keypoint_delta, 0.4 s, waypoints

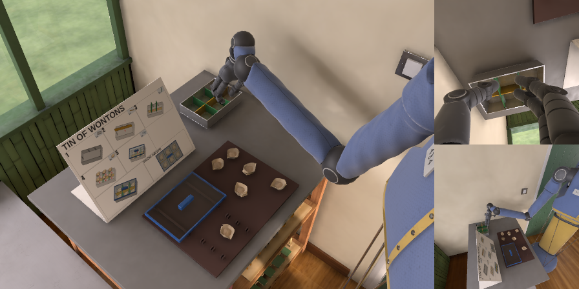R 38 1058 1206, -19 97 13, -84 -9 -54, 30, tips 0 -27 176, 15 26 178, -15 26 178. Base. Camera 1171, 0 74 67, 100 0 0

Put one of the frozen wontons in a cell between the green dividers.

R513502390511504485489490547t500500500i500500500m500500500 B500500500
